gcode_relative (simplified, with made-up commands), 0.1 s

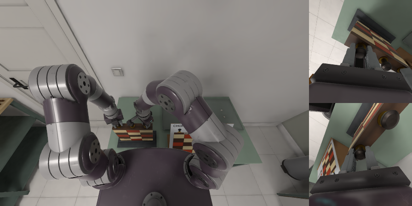R 315 55 297, 1 -1 -100, 69 72 0, 28. L 315 231 295, -4 1 -100, 37 -93 -2, 29. Base. Head 0 54. Camera 15 1 945, 58 0 -81, 0 -100 0

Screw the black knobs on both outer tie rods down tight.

T1 G91 G1 X-0.1 Y0.1 Z-0.5 A0.0 B0.0 C10.6 S42.5
T2 G91 G1 X0.2 Y-0.1 Z0.4 A0.2 B-0.2 C10.5 S42.5
